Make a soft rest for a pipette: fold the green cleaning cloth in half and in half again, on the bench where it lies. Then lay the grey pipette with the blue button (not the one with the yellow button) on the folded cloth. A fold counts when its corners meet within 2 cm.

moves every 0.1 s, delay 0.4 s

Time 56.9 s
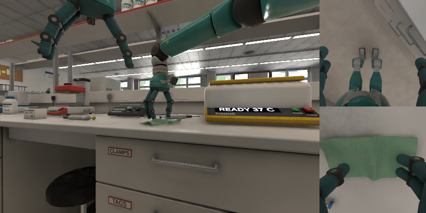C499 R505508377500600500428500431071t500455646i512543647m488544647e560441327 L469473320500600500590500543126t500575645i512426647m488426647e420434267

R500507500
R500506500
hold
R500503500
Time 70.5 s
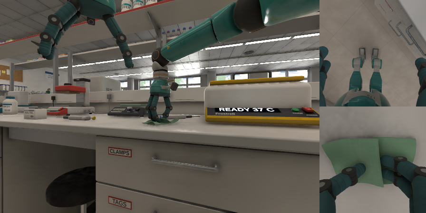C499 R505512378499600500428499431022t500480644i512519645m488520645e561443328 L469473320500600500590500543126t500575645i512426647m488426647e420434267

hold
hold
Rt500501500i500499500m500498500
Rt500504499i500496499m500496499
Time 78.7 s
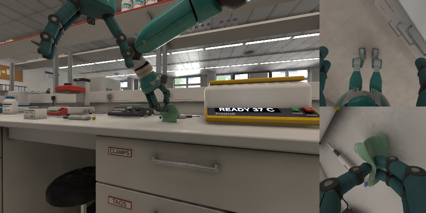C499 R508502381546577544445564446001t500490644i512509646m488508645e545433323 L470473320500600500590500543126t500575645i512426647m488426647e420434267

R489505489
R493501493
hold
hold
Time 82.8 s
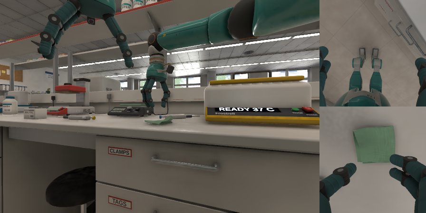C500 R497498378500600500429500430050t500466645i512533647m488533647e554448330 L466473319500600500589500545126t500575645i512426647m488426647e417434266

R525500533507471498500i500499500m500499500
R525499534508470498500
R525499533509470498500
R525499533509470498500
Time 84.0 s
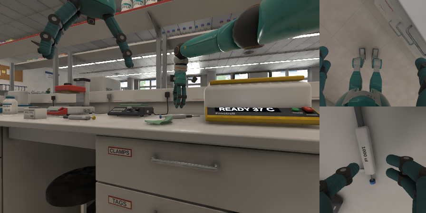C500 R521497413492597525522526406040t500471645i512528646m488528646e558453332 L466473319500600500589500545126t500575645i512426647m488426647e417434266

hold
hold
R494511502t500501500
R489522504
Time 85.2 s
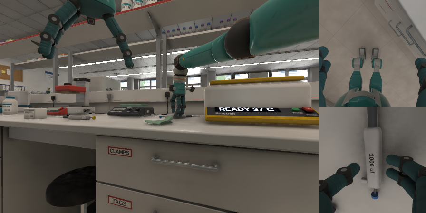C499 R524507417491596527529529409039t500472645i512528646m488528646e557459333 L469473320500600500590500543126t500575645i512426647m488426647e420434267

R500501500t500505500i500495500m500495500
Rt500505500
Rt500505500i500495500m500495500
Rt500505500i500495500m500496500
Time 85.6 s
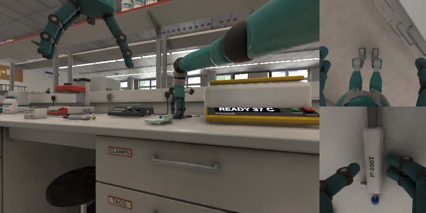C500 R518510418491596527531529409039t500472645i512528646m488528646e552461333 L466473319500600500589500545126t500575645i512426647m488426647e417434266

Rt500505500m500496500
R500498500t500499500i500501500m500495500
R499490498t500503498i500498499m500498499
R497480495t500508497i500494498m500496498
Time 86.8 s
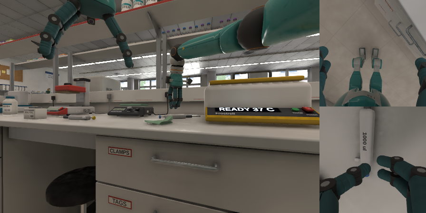C499 R518498407490596527535529411011t500487644i512515645m488515645e565453331 L469473320500600500590500543126t500575645i512426647m488426647e420434267

R479503459500484500500t500505500i500494500m500495500
R482507466499487500500t500504500i500495500m500495500
R489514480499492500500t500504500i500495500m500495500
R496519493t500503499i500497499m500497499
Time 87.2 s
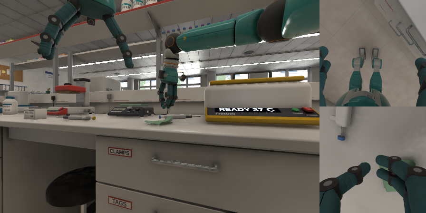C499 R508498387484596524555529421006t500489645i512512647m488512647e576450328 L469473320500600500590500543126t500575645i512426647m488426647e420434267

R500514499t500507497i500494497m500495497
R500505500t500510495i500492496m500492496
Ri500492497
Rt500503499i500497499m500498500
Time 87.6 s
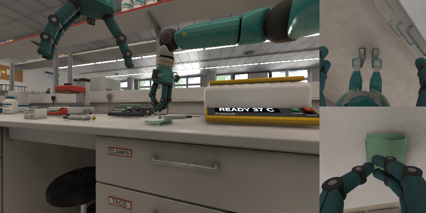C499 R501502375480596521567529431000t500494645i512506647m488506647e579450327 L469473320500600500590500543126t500575645i512426647m488426647e420434267

R501498501t500500501i500499500m500500501
R504491506t500494501i500505501m500505501
R507482512500501500500t500484501i500514501m500515501
R512482520500505500500t500479500i500516500m500520500
R517486528500509500500t500481500i500519500m500518500
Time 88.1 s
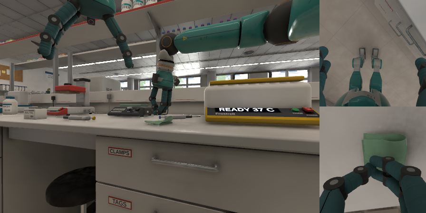C499 R501504375480596521567529431000t500497644i512504646m488504646e579452328 L469473320500600500590500543126t500575645i512426647m488426647e420434267

R521493535500513500500
R523498539500515500500e490499502
R524501540500517500500
R523499539500517500500
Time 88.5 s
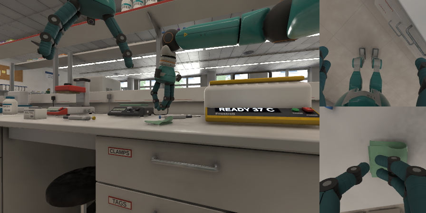C499 R504499380481596521564529429015t500483646i512514647m488516647e578450327 L469473320500600500590500543126t500575645i512426647m488426647e420434267

R522499538500516500500
R520500535501515500500
R517501528501512500500
R512500519501509500500
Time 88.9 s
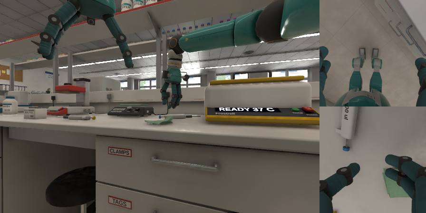C499 R514497397486596524547528417038t500472645i512527647m488527647e574450329 L469473320500600500590500543126t500575645i512426647m488426647e420434267

R506500510
hold
R500500501
hold
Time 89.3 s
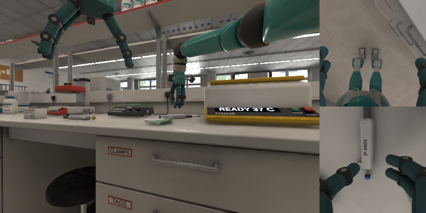C499 R522497410491596527530528409038t500471645i512527647m488527647e564452331 L469473320500600500590500543126t500575645i512426647m488426647e420434267

hold
R499512504499500499500i500499500
R499523508497500499500t500504499i500497499m500497499
R499526508t500501500i500499500m500499500
R499521507t500503500i500497500m500497500
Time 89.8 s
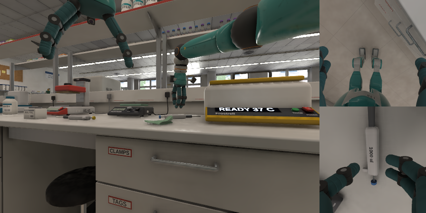C500 R520497414492596528526529408038t500471645i512527647m488527647e557453332 L466473319500600500589500545126t500575645i512426647m488426647e417435266

R499517505t500499500i500500501m500500501
R498515504
R499509503t500499500i500501500m500501500
R500503501
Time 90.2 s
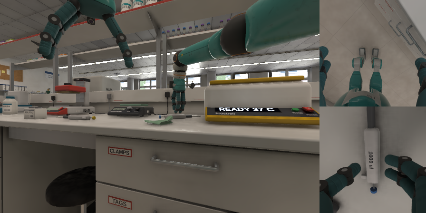C499 R524503416493597525525526407036t500473645i512526646m488526646e554457332 L469473320500600500590500543126t500575645i512426647m488426647e420434267

hold
Ri500501500
Rt500503500i500496500m500496500
Rt500504500i500495500m500495500
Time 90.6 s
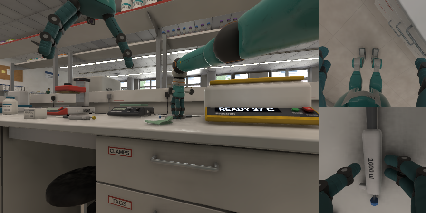C499 R524510419493597525525526407035t500473645i512525647m488525647e550461333 L469473320500600500590500543126t500575645i512426647m488426647e420434267

Rt500504500
Rt500504500i500495500m500495500
Rt500504500i500495500m500495500
Rt500499500i500499500m500495500
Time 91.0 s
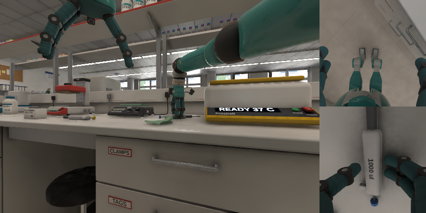C499 R524511418493597525525526407032t500474645i512524647m488524646e550461333 L469473320500600500590500543126t500575645i512426647m488426647e420434267

Rt500502499i500498499m500499499
Rt500508497i500495498m500496498
Rt500514496i500491497m500493497
Rt500513496i500491497m500491497
Ri500490497
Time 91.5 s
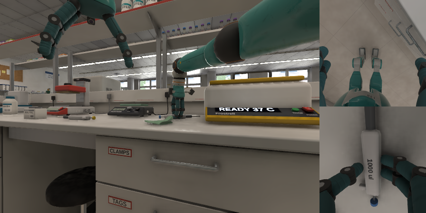C499 R524511418493597525525526407025t500477646i512519647m488519647e550461333 L469473320500600500590500543126t500575645i512426647m488426647e420434267

Rm500490497
hold
hold
R499490498
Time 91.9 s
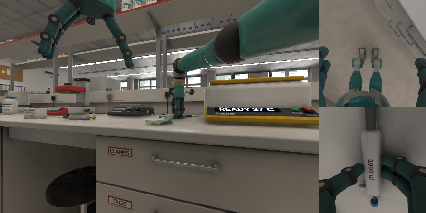C499 R524511418493597525525526407022t500479645i512519646m488519646e550461333 L469473320500600500590500543126t500575645i512426647m488426647e420434267

R497479495
R493473488
R490475481
R487482473499495500500
R483490466499489500500
R479495460500485500500
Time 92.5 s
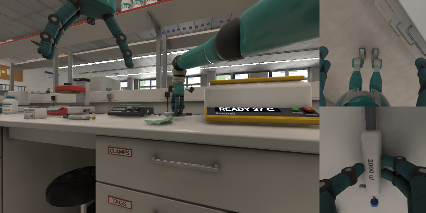C499 R523506417493597525525526407022t500480645i512518646m488518646e551459332 L469473320500600500590500543126t500575645i512426647m488426647e420434267

R477498456500483500500
R476499453499481500500
R476500453499481500500e516493495
R477502457500482500500
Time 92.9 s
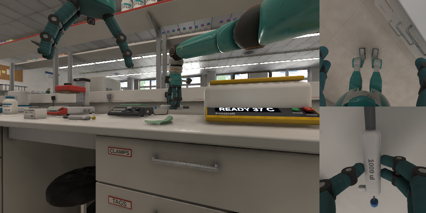C500 R512499406491597524534526409021t500479645i512518646m488518646e561453331 L466474319500600500589500545126t500575645i512426647m488426647e417435266

R480505463499484500500
R487512475499490500500
R494518490
R499516498
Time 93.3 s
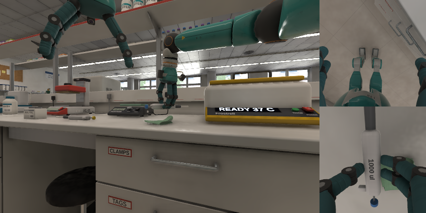C499 R507498386485597521555526421021t500479645i512518646m488518646e575450328 L469473320500600500590500543126t500575645i512426647m488426647e420434267

hold
hold
hold
R500500500500499500500
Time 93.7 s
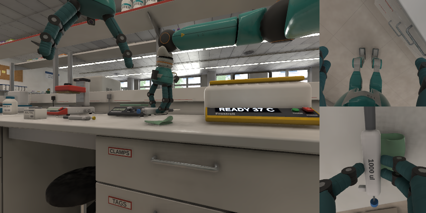C499 R501502375483597519567526430021t500479645i512518646m488518646e577451328 L469473320500600500590500543126t500575645i512426647m488426647e420434267

hold
R500503500
R500506500
R500507500
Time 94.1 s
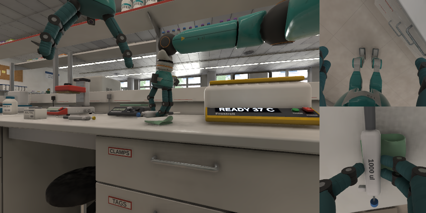C499 R501505375482597519567526430021t500479645i512518646m488518646e577451328 L469473320500600500590500543126t500575645i512426647m488426647e420434267

R501507500
R501507499
R501505500
R500502500
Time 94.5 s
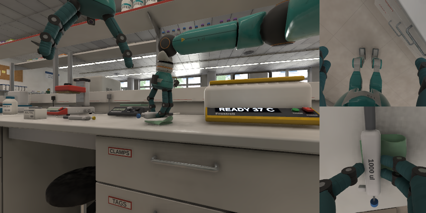C499 R501506375482597518567526430021t500479645i512518646m488518646e578452328 L469473320500600500590500543126t500575645i512426647m488426647e420434267

hold
hold
R500500500t500512496i500490497
Rt500509497i500493497m500493497
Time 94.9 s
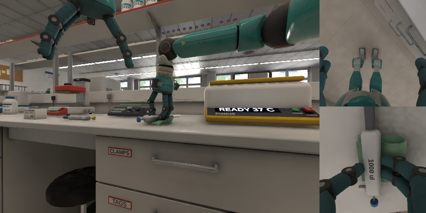C499 R501509375482597518567526430021t500479645i512518646m488518646e578453328 L469473320500600500590500543126t500575645i512426647m488426647e420434267

Rt500502499i500500499m500500499
Rt500495501i500506500m500506500
Rt500493501i500507500m500507500
Rt500493501i500507501m500507501
Rt500497500i500504500m500504500
Ri500501500
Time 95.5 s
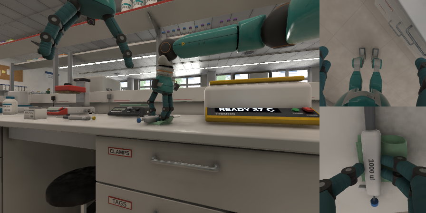C499 R501509375482597518567526430023t500479645i512520646m488519646e578453328 L469473320500600500590500543126t500575645i512426647m488426647e420434267

hold
hold
R500490500
R500478500
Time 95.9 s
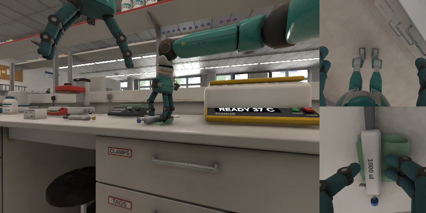C499 R501509375482597518567526430036t500473645i512526647m488526647e578453328 L469473320500600500590500543126t500575645i512426647m488426647e420434267

R501472498
R501473496
R504470491
R507467484e508483492
R510462477
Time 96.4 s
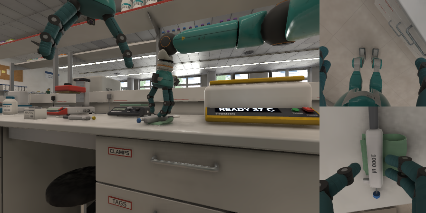C499 R501504375482597519567526430036t500473645i512526646m488526646e578452328 L469473320500600500590500543126t500575645i512426647m488426647e420434267

R512461475
R510468478
R507478485
R504489492
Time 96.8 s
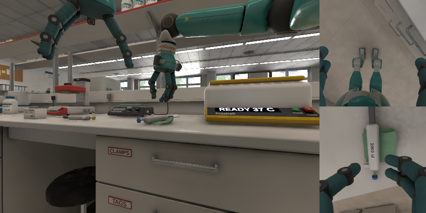C499 R504489370482597519567526430036t500473645i512526646m488526646e580446326 L469473320500600500590500543126t500575645i512426647m488426647e420434267

hold
hold
hold
hold
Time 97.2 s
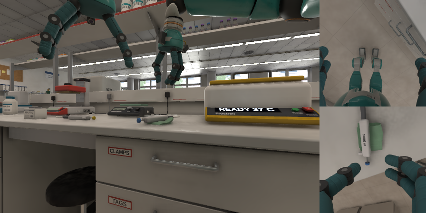C500 R503477361482597519568526432036t500473645i512526646m488527646e580441323 L466474319500600500589500545126t500575645i512426647m488426647e417435266

hold
hold
hold
hold
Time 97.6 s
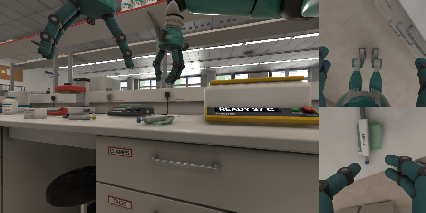C499 R508476361482597519567526430036t500473645i512526646m488527646e584441322 L469473320500600500590500543126t500575645i512426647m488426647e420434267

hold
hold
hold
hold
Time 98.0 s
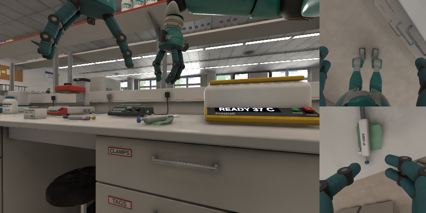C499 R508476361483597519567526430036t500473645i512526646m488527646e584441322 L469473320500600500590500543126t500575645i512426647m488426647e420434267

done
